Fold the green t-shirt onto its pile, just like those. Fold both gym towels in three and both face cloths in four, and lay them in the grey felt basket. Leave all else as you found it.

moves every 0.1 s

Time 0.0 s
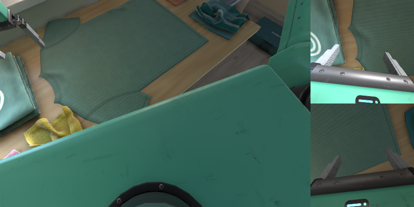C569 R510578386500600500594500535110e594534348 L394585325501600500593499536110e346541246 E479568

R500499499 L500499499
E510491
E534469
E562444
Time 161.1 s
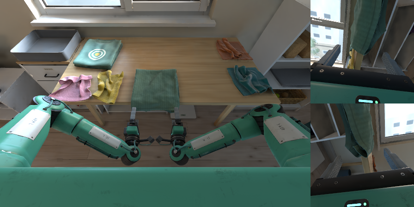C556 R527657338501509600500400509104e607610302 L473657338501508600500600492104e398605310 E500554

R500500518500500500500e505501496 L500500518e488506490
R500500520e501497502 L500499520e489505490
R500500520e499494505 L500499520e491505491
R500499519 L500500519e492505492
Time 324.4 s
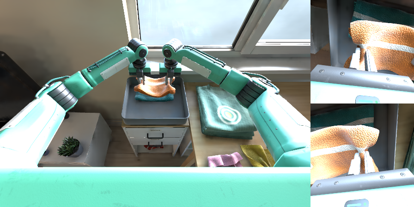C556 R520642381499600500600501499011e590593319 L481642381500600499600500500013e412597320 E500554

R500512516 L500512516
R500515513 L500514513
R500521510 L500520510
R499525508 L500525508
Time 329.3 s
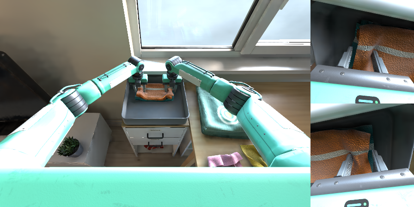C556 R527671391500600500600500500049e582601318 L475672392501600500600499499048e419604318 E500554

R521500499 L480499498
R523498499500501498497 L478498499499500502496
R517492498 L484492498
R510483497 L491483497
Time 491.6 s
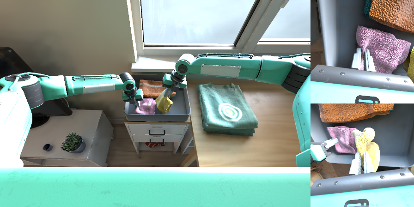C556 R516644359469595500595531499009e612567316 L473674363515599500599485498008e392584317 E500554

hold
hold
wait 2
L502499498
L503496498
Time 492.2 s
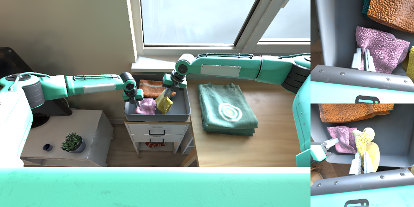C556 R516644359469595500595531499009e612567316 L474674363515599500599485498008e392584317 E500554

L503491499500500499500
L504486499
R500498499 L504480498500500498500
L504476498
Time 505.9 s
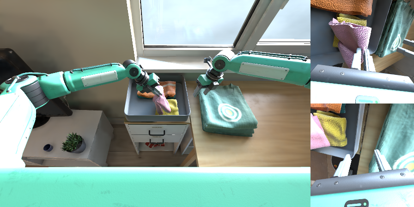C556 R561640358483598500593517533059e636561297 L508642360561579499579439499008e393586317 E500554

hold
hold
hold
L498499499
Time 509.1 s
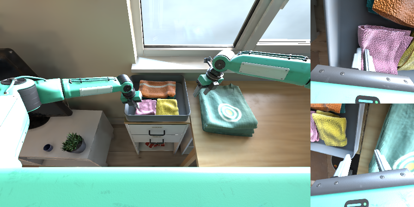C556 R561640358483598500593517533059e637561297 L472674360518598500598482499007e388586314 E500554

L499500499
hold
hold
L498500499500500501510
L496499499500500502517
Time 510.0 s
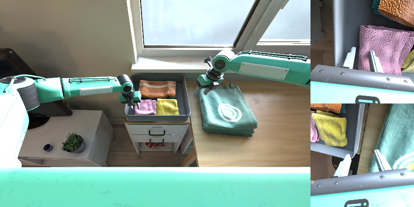C556 R561640358483598500593517533059e637561297 L469674360513599500599487499033e388585315 E500554

L497499499500500502500
L498498499500500502500
L499495499
L499491499500500501503
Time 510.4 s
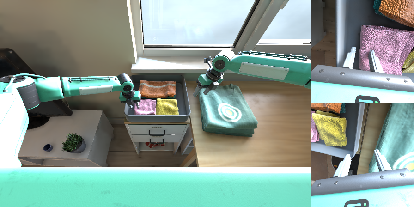C556 R561640358483598500593517533059e637561297 L469673360510599500599490499033e388584315 E500554

L500484499500500502500
L500477499500500502504
L500474500
L500473501500500500506e499487503
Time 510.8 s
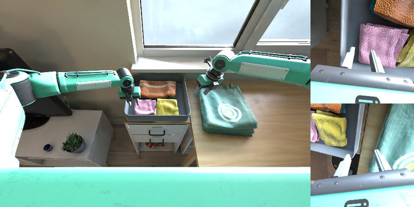C556 R561640358483598500593517533059e637560297 L469663360508600500600492499043e388580316 E500554

L500473503e499485503
L500474504500500500509
L501474505
L502476505500500500503
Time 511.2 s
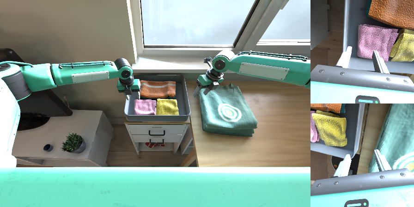C556 R561640358483598500593517533059e637561297 L469652363508600500600492499055e387574317 E500554

L501482504
L500489503
hold
L500498500
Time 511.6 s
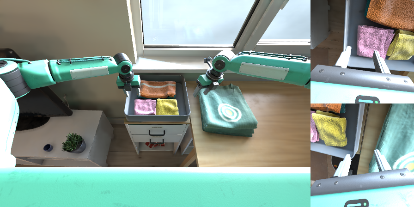C556 R561640358483598500593517533059e637561297 L470648364508600500600492499055e387571317 E500554

L500499499
hold
R499499499
R497499500
R493499501500501500497
R488500503500504500500
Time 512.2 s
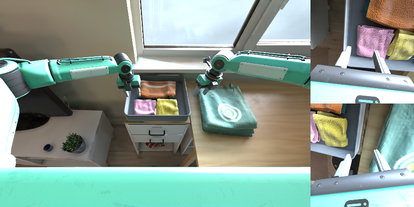C556 R560640358482598500593517533057e636561298 L470648364508600500600492499055e387571317 E500554

R483501504499505500495
R477502506499507500500
R474504507499509500496
R473507507499509500500
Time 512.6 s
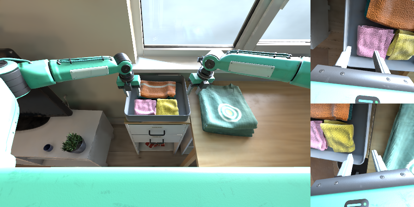C556 R550642361482598500596517522047e629562304 L470648364508600500600492499055e387571317 E500554

R474510507499509500496
R478511506499510500500e479506516
R481512505499510500496e482505513
R484513503499509500500
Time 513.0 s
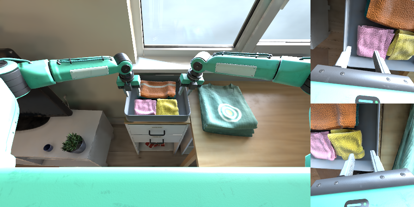C556 R540647364483598500598517507039e621565311 L470648364508600500600492499055e387571317 E500554

R487515502499508500497
R490519502
R493523502500501500500
R494526500
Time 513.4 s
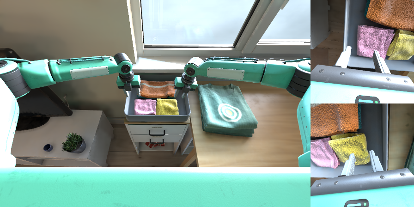C556 R536656366483599500599517499036e616570314 L470648364508600500600492499055e387571317 E500554

R496527500
R497525499e489514504
R499523499500500500497e491510503
R500519499
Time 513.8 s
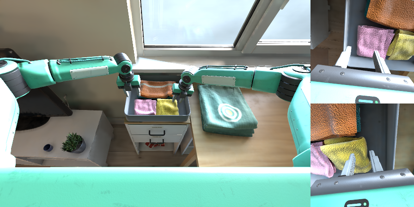C556 R534668366483599500599517499033e612576315 L470648364508600500600492499055e387571317 E500554

R499514499
R500509499
R500505499
R500502499
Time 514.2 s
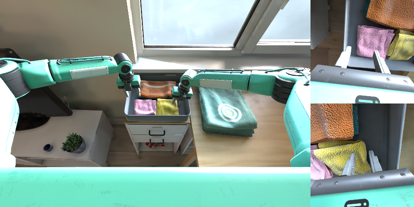C556 R534673366483599500599517499033e611579315 L470648364509600500600491499055e387571317 E500554

hold
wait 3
R501499499
hold
hold
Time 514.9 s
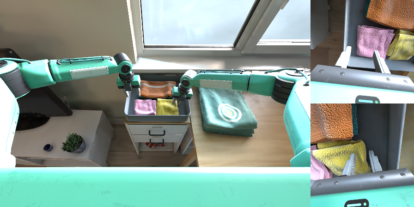C556 R534673366483599500599517499033e611579315 L470648364509600500600491499055e387571317 E500554

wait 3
R500500499
R499502500500501500500
R499504500
R499505499
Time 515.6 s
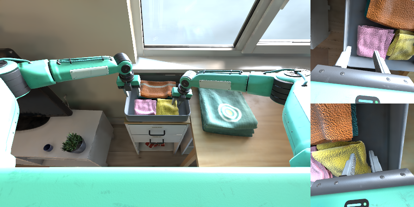C556 R534675366483598500598517498033e610580315 L470648364509600500600491499055e387571317 E500554

R499506499
R499505499
hold
hold
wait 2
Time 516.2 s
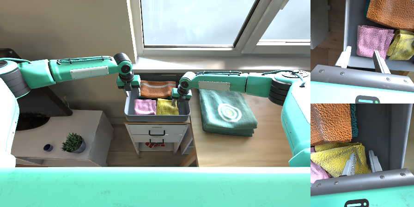C556 R534676366483598500598517498033e610581315 L470648364509600500600492499055e387571317 E500554

R499500499500500500494
R497500499
R496500499500500500488
R497500498
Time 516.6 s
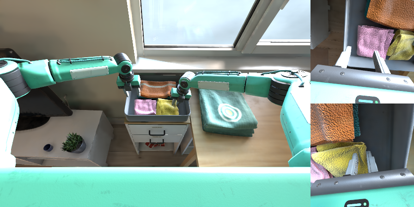C556 R533676366482598500598518498021e609581315 L470648364509600500600491499055e387571317 E500554

R497500498501500499490
R496500499501500500490
R496500499500500500494
R495500499499500500494
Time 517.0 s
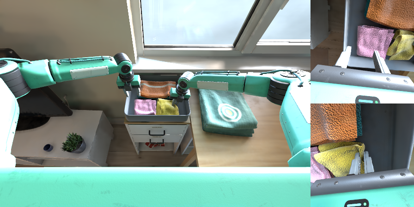C556 R532676367483598501598517499009e609581316 L470648364508600500600492499055e387571317 E500554

R495500498500500500495
R496501498
R498501498
R499500498
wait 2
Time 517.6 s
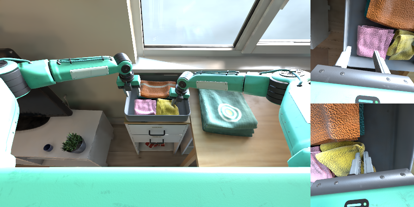C556 R531675366483598501598517499008e608581316 L470648364508600500600492499055e387571317 E500554

R498499498
R498495498 L499498499
R497490498502500501500 L498497498500500499500
R496485498503500501500 L497497498
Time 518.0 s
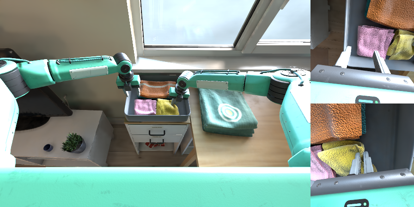C556 R530673366482598502598518499008e609580316 L470648364509600500600491499055e387571317 E500554

R495479497504500501500 L496496498500500499500
R494475497505500502500 L496496498500500498500
R493474497507499502500 L496496498
R493474497509499502500e508488498 L496495497500500499500
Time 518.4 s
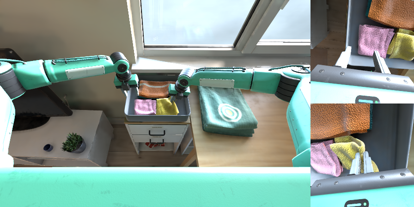C556 R527663365480597510598520501008e613575315 L468646363511599500599489499055e384571315 E500554

R491474497512499503500e508487498 L496495498500500499500
R490475496514499503500 L495495498500500498500
R490474496514499503500 L496495498
R489474496514499503500 L496495498500500499500
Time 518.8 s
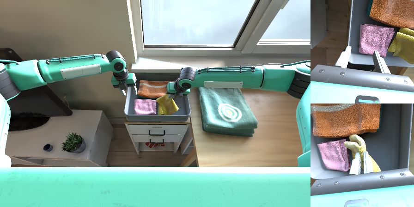C556 R524653364477594526597523506008e617570313 L466644363513599500599487499055e381570314 E500554

R489475496515499503500 L496496498500500498500e495496497
R489476496515499502500 L495496498
R489477497515499502500 L496495498500500499500
R490478497514499502500e501502499 L496496497500500499500
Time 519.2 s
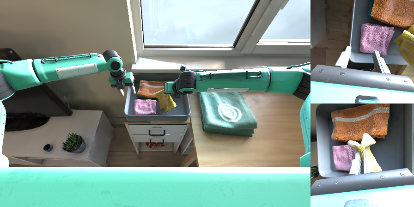C556 R519643363473585546596524512008e619570312 L464643362515599500599485499055e379569312 E500554

R492482497512499502500e502501499 L496496498500500498500
R493485497510499502500 L497496499
R495490498507499501500
R498494499504499501500 L499499498
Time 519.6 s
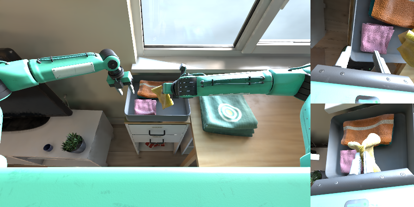C556 R515635362471575560596524518008e619571311 L463641362517598500598483499055e377569311 E500554

hold
R500499499501500500500 L500499499
hold
hold
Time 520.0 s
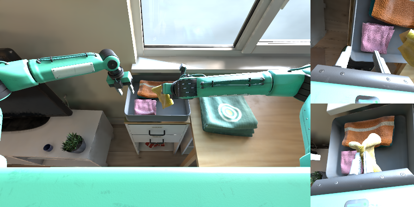C556 R515634362470573561595524518008e620571311 L462641362517598500598483499055e377569311 E500554

hold
hold
L501499499
hold
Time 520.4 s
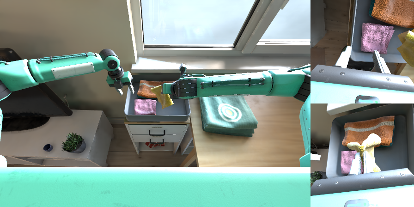C556 R515634362470573561595524518008e620571311 L463641362517598500598483499055e377569311 E500554

L501499499
hold
hold
hold
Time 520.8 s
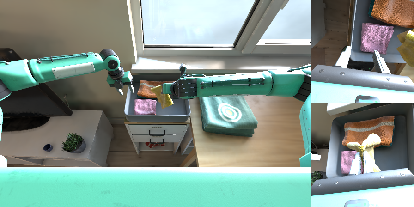C556 R515634362470573561595524518008e619571311 L463641362517598500598483499055e377569311 E500554

hold
hold
hold
R499499498
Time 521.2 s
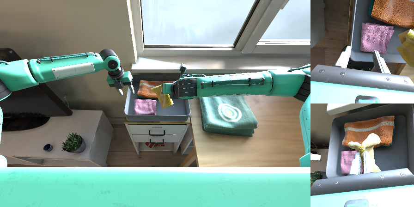C556 R515634362470573561595524518008e620571311 L463641362517598500598483499055e377569311 E500554

R498499498500499501500
R496498499
R495498500499499501500
R493498499498498502500
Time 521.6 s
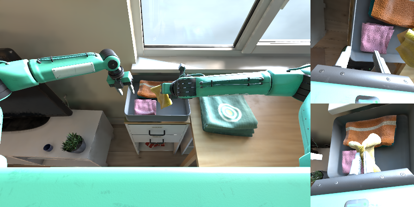C556 R513634362469574560595525519008e619571312 L463641362517598500598483499055e377569311 E500554

R491498499498498503500
R490498499498498503500
R488498499497497503500
R487498500497497504500e493496505
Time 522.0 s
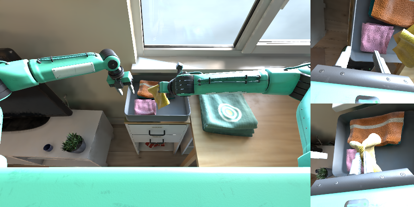C556 R509634362464575556593530521008e617571313 L463641362517598500598483499055e377569311 E500554

R486498500496497505500e492497505
R485499499495497505500
R485499499495496505500
R486498500495496506500
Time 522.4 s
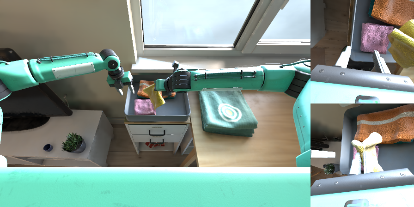C556 R503634363457575550590537522008e614571315 L463641362517598500598483499055e377569311 E500554

R488498500495496507500
R490499500494496506500
R492500500492497506500
R493504500491498505500
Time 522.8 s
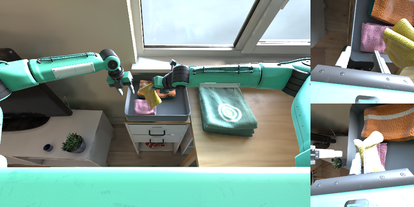C556 R497634364447575539585548523007e613570316 L463641362517598500598483499055e377569311 E500554

R494508500491498504500e492496505
R494510501490498504500
R495512502490498504500
R498513501490499504500
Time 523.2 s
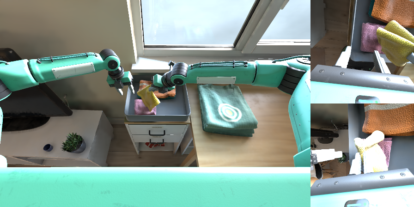C556 R495638364442577528582555518007e610570317 L463641362517598500598483499055e377569311 E500554

R500512501490499504500
R503511501491499503500
R508511501492500501500
R513509501492501500500
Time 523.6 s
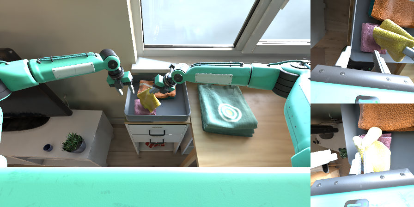C556 R496644366438577515579561510007e609574317 L463641362517598500598483499055e377569311 E500554

R517508500491500500500
R518509500492500500500e506507495
R518509500493501500500
R517509500495500498500
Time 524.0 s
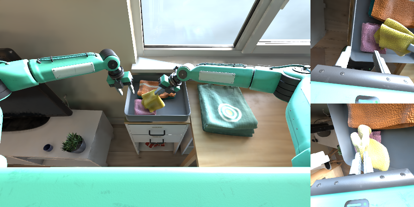C556 R504649366438579506579562503007e612577315 L463641362517598500598483499055e377569311 E500554

R515510500497500497500
R514510499498501497500
R515510499498501497500
R516510499498500497500
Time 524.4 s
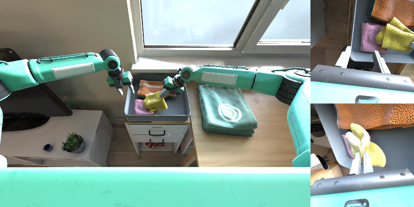C556 R510653366442581503581558500007e614578313 L463641362517598500598483499055e377569311 E500554

R515510499498500496500
R514511499498500495500
R514511499499500494500
R513511499500501494500e498496502
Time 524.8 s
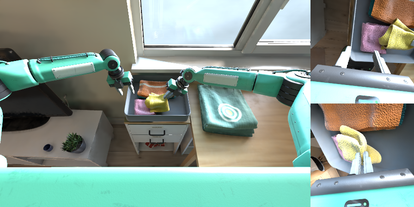C556 R517659366447585500585553499007e615579312 L463641362517598500598483499055e377569311 E500554

R513511499500501494500e497496503
R514511499500500494500e497500502
R514512499500500493500e497500502
R513511499500500492500e494499504
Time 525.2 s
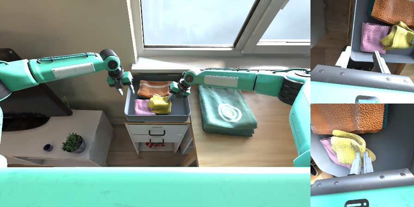C556 R523664366455589501589545498007e615578313 L463641362517598500598483499055e377569311 E500554

R512511499500500492500e493497505
R512510500500500491500
R512510499500500491500
R510508499500500491500
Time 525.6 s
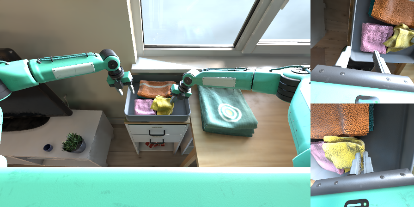C556 R528669366466594500594534498007e613576314 L463642362517598500598483499055e377569311 E500554

R509508499501500493500
R508506499501500494500
R508505499500500494500
R506504499500500494500
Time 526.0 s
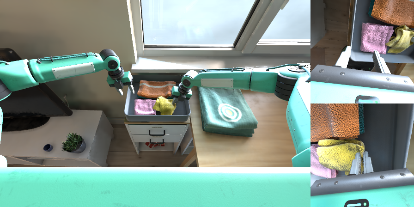C556 R532672366476597501597524499007e611575316 L463642362517598500598483499055e377569311 E500554

R505504499500500495500
R504503499500500496500
R504503499500500497500
R503502499500499497500
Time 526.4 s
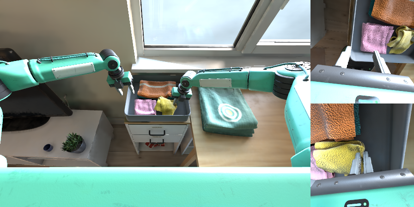C556 R533674366481598501598519499007e610575317 L463642362517598500598483499055e377569311 E500554

R502502498
R502501499500500499500
R502501499
hold
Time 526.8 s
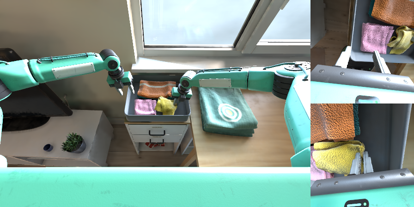C556 R534674366481598500598519499007e609575317 L463642362517598500598483499055e377569311 E500554

hold
R501500498
R501499498501500499500
R500497499
R499495498502500499500
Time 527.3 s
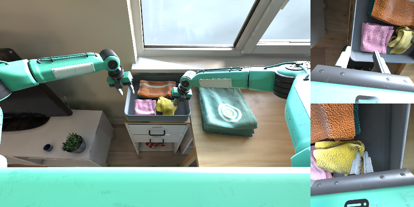C556 R533673366482598501598518499007e609574317 L463642362517598500598483499055e377569311 E500554

R498492498503500500500
R497490498503500500500e499493502
R496488498503500500500e499491502
R496486498504500500500
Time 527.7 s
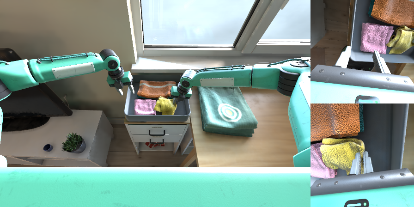C556 R532669365481598506598519500007e610571317 L463642362517598500598483499055e377569311 E500554

R495484498505500501500
R494482498505500501500
R494480497507500501500
R492477497509500501500
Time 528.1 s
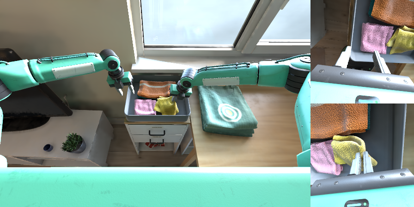C556 R529661365480597516598520502007e613567316 L463642362517598500598483499055e377569311 E500554

R491475497511501500500e502487500
R490472497513501500500e502486500
R489470497514500501500e505488498
R489470497515500501500e504493498
